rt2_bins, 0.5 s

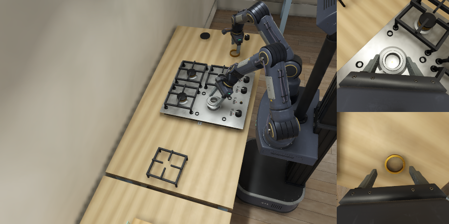R 400 -517 888, 0 0 -100, 50 -87 0, 88. L 432 -6 920, 48 36 -80, 59 -81 -1, 71. Base. Camera 220 990 2180, 28 -54 -80, -94 -32 -12

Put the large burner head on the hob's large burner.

0 129 121 98 128 128 128 51 128 129 114 128 128 128 124 128 128 128
